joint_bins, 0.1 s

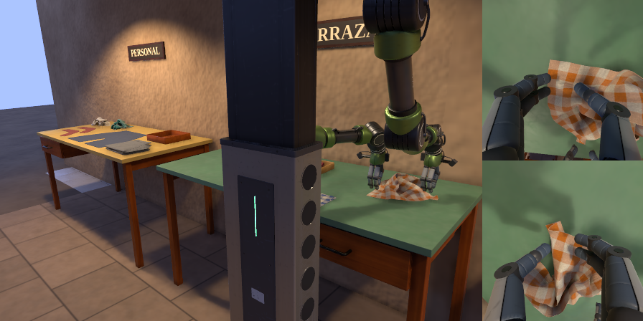R joints -5 22 63 -8 -46 -167, 668 -179 853, 0 0 -100, -100 7 0, 36, tips 0 -27 145, 12 26 147, -12 26 146. L joints -28 16 72 -26 -57 -138, 580 3 852, 0 0 -100, 99 10 0, 35, tips 0 27 145, 12 -26 146, -12 -26 147. Torso joints 730. Base. Camera -810 -576 1355, 69 67 -26, 69 -72 -4

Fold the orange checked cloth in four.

126 125 130 126 129 131 73 128 128 128 128 128 128 128 128 128 128 129 124 127 131 129 72 128 128 128 128 128 128 128 128 128 128 128 128 128
